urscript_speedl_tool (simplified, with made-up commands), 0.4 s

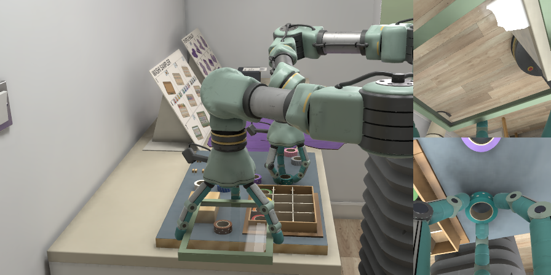R 182 525 1230, 0 100 0, 80 0 60, 34, tips 0 -25 146, 21 12 146, -23 13 146. L 28 444 823, 0 100 0, 14 0 99, 142, tips 0 93 139, 82 -48 138, -82 -48 138. Base. Camera 578, -1 32 95, 100 4 0

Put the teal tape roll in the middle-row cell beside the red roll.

right: speedl(in_tool([-0.055, -0.059, -0.037, 0.00, 0.00, 0.07]), a=5)
right: rq_move(221)
right: set_thumb([0.000, -0.008, 0.004])
right: set_index([0.011, 0.004, 0.007])
right: set_middle([-0.011, 0.004, 0.004])
left: speedl(in_tool([0.000, 0.000, 0.000, 0.00, 0.00, 0.00]), a=5)
left: rq_move(0)
left: set_thumb([0.000, 0.000, 0.000])
left: set_index([0.000, 0.000, 0.000])
left: set_middle([0.000, 0.000, 0.000])
set_base([0.000, 0.000, 0.000])
